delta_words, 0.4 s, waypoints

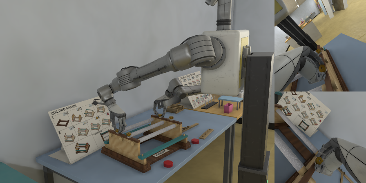R 139 559 1742, 0 100 -1, -87 1 50, 23, tips 15 29 134, 26 67 135, 7 69 136, -11 46 60. L -128 558 1476, 1 100 0, -78 1 62, 23, tips 15 -31 134, 26 -72 136, 7 -68 135, -12 -47 60. Base. Camera 739, -1 22 98, 100 3 0

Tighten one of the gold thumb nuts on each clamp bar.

R right 0 ccw 37 open 8t500498500i500504500m500504500r500499502 L up 1 near 1 ccw 40 open 6t500503500i500497500m500496500r500502505 B500500500
